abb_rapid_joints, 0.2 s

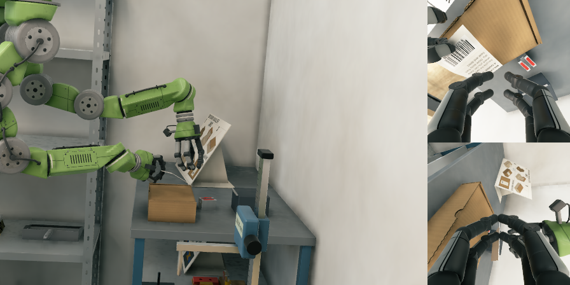R joints -11 -39 45 87 65 -40 -46, 514 5 148, 74 61 -29, 25 15 96, 0, tips 18 -7 146, 18 6 146, -18 7 146, -18 -6 146. L joints -17 24 41 44 51 -121 -84, 628 -11 164, 13 -22 -97, 81 59 -3, 18, tips 18 17 147, 18 -17 147, -18 -17 147, -18 17 146. Torso joints 810. Base. Camera -85 -1720 537, 41 90 -15, 91 -41 8
T_ROB_R: MoveAbsJ [-11.2,-39.2,44.7,87.2,65.1,-39.8,-45.6], vmax, fine, tool0;
T_ROB_R: g_MoveTo 0.0;
T_ROB_R: Set_thumb [18.2,-7.2,146.2];
T_ROB_R: Set_index [18.4,5.8,146.2];
T_ROB_R: Set_middle [-18.4,7.3,146.0];
T_ROB_R: Set_ring [-18.4,-5.7,145.9];
T_ROB_L: MoveAbsJ [-16.5,23.5,41.5,43.8,51.5,-120.7,-83.6], vmax, fine, tool0;
T_ROB_L: g_MoveTo 17.8;
T_ROB_L: Set_thumb [18.4,16.7,146.8];
T_ROB_L: Set_index [18.4,-17.0,146.5];
T_ROB_L: Set_middle [-18.4,-17.0,146.6];
T_ROB_L: Set_ring [-18.4,17.2,146.4];
Set_torso [810.4];
Set_base [0.0,0.0,0.0];

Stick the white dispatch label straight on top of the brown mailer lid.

T_ROB_R: MoveAbsJ [-11.1,-39.2,44.7,87.2,65.2,-39.8,-45.7], vmax, fine, tool0;
T_ROB_R: Set_thumb [18.2,-5.1,145.4];
T_ROB_R: Set_index [18.4,1.9,144.3];
T_ROB_R: Set_middle [-18.4,3.4,144.6];
T_ROB_R: Set_ring [-18.4,-1.6,144.0];
T_ROB_L: MoveAbsJ [-17.4,26.4,39.4,42.6,51.7,-121.3,-90.6], vmax, fine, tool0;
T_ROB_L: g_MoveTo 17.9;
T_ROB_L: Set_index [18.4,-17.4,146.6];
T_ROB_L: Set_middle [-18.4,-16.8,146.5];
T_ROB_L: Set_ring [-18.4,17.1,146.4];
Set_base [0.1,0.0,0.0];
